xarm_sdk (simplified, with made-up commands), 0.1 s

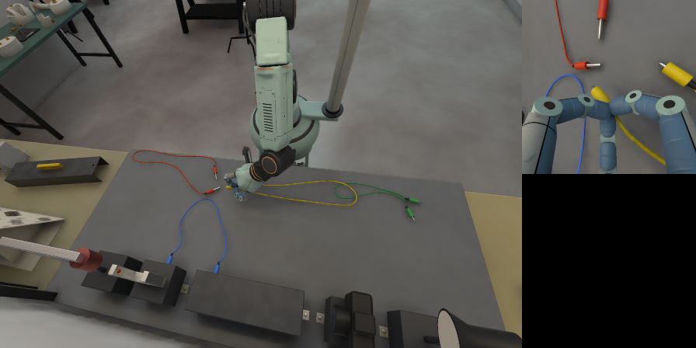R 318 -115 51, -1 -63 -77, 3 77 -63, 1, tips 0 -6 131, 9 3 133, -9 3 133. Base. Camera 683 114 753, -51 -18 -84, -18 98 -9
arm.set_servo_cartesian([318.5, -115.3, 50.8, -140.7, 0.6, 178.6])
arm.set_gripper_position(4)
arm.move_thumb(0.0, -6.1, 130.6)
arm.move_index(9.1, 3.2, 133.4)
arm.move_middle(-8.6, 3.4, 133.3)
base.move(0.0, 0.0, 0.0)

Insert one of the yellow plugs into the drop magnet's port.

arm.set_servo_cartesian([322.2, -122.2, 58.8, -141.0, 1.7, 178.6])
arm.set_gripper_position(0)
arm.move_thumb(0.0, 2.0, 124.9)
arm.move_index(-8.8, -4.8, 118.2)
arm.move_middle(9.4, -5.6, 118.0)
